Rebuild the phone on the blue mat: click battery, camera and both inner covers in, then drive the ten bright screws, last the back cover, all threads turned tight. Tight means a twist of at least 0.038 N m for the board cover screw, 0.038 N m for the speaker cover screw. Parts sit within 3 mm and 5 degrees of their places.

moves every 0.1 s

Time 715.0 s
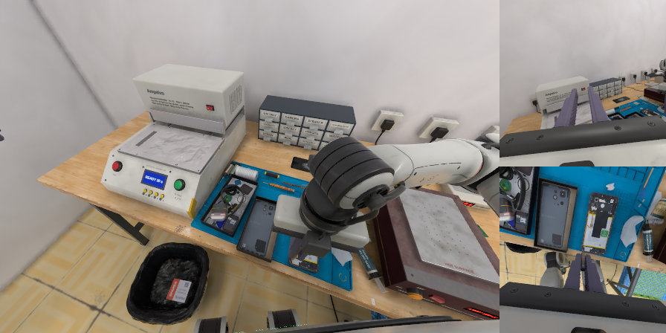C546 R527605280499600500593501464009e599551297 L410536300561499579579500439024e382514176 E495546

R500502500500535500500
R500502500500513500500
hold
hold
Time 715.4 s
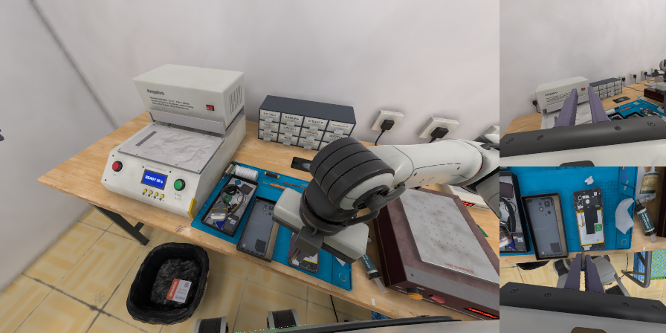C546 R527605280499600500584501446009e599552297 L410536300561499579579500439024e382515176 E495546

R499500500
R499499501500497500500
R500499501500476500500
R501499500500454500500
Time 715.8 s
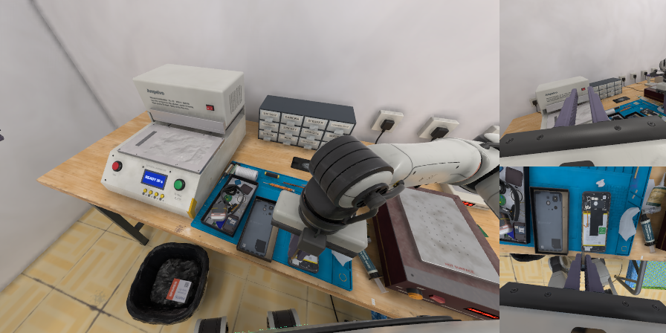C546 R527604280499600500592501460009e599551297 L410536300561499579579500439024e382514176 E495546

R500500500500444500500
R500500500500442500500
R500500500500441500500e499495501
R500500500500441500500
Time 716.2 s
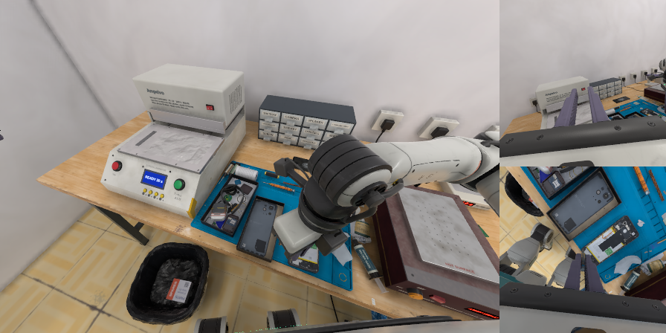C546 R527604280500600499584500554009e599550298 L410536300561499579579500439024e382514176 E495546

R500500500500442500500
R500500501500442500500e500498500
R500500501500442500500e502487501
R500500500500442500500
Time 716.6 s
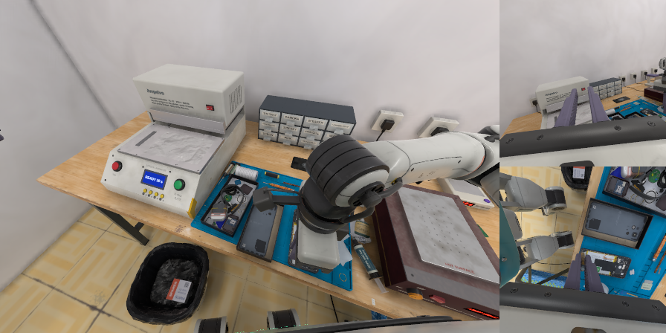C546 R527604280501600500511500599009e598548298 L410536300561499579579500439024e382514176 E495546

R500499500500441500500
R500499500500441500500
R500500500500442500500e501499500
R500500500500442500500
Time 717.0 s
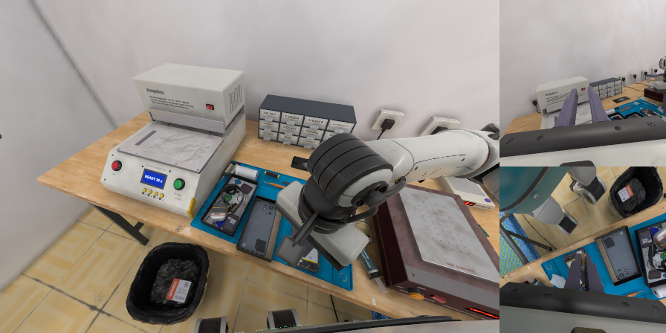C546 R527603280500600500430500571009e598547298 L410535300561499579579500439024e382514176 E495546

R500500500500442500500
R500501500500441500500
R500501500500441500500e500500499
R500500500500442499500
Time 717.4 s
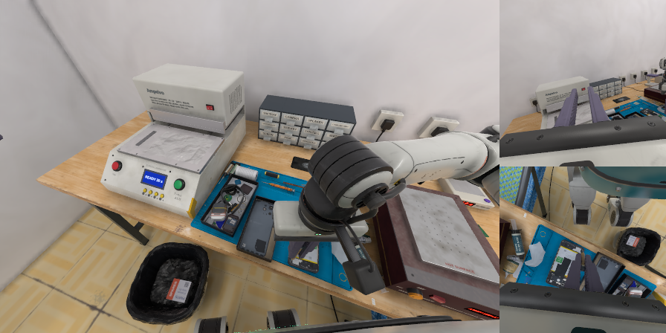C546 R527604280500600500400500501009e599548298 L410536300561499579579500439024e382514176 E495546

R500500500500442500500
R500500500500441500500
R500500500500441500500
R499500499500446500500
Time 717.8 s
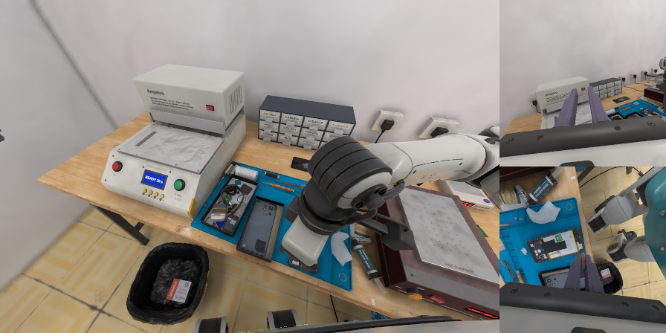C546 R527605280500600500445500417009e599549298 L410536300561499579579500439024e382515176 E495546

R500501499500467500500e500498500
R500503499501492500500
R500502500501523500500
R500502501500547500500
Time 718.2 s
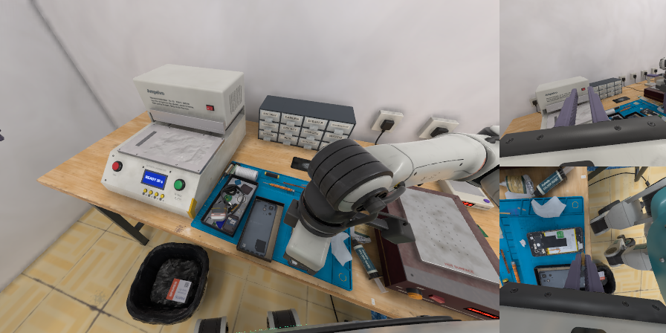C546 R526605280500600501440501420009e599548298 L410536300561499579579500439024e382515176 E495546

R501502501499557500500
R501502500500559500500
R501502500500560500500
R500502500500560500500e501500500
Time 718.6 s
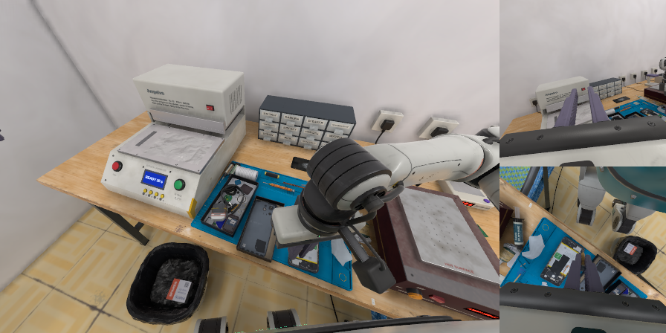C546 R527605280500600501400501495009e598549298 L410536300561499579579500439024e382515176 E495546

R500502500500560500500
R500502500500560500500
R501502500500559501500
R501502500500559501500e503498499
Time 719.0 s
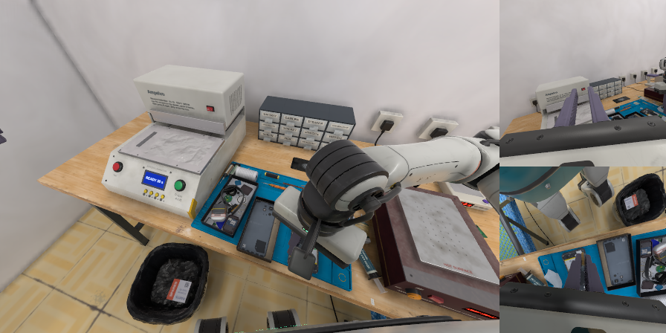C546 R527605280500600500433500574009e598550298 L410537300561499579579500439024e382515176 E495546

R501502500500560500500
R500502500500560500500
R500502499500560500500
R500502499500560500500
